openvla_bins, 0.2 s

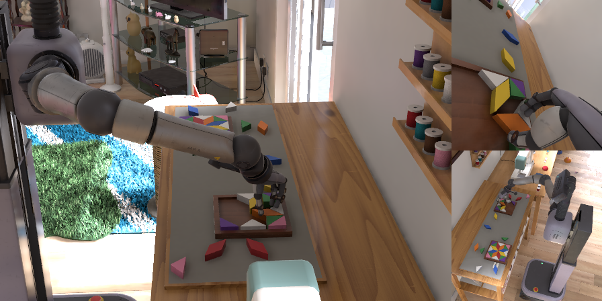R 94 124 1544, 1 90 44, 67 -33 66, 34, tips 12 16 105, 20 62 105, 6 62 105, -8 35 49. Base. Camera 839, -1 -90 -44

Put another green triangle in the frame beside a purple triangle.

125 121 129 128 125 126 119 128 128 128 128 128 128 128 128 128 128 127 131 128 128 128
